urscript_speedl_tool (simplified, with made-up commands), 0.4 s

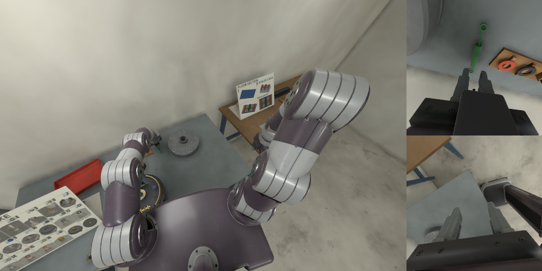R 270 602 325, 0 100 0, 17 0 -99, 54. L -368 855 559, -31 88 36, -76 0 -65, 23. Base. Camera 913, 0 81 59, 100 0 0

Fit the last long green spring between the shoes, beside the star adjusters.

right: speedl(in_tool([0.000, 0.000, 0.000, 0.00, 0.00, 0.00]), a=5)
right: rq_move(108)
left: speedl(in_tool([0.046, -0.005, 0.068, 0.03, -0.02, 0.03]), a=5)
left: rq_move(192)
set_base([0.000, 0.000, 0.000])
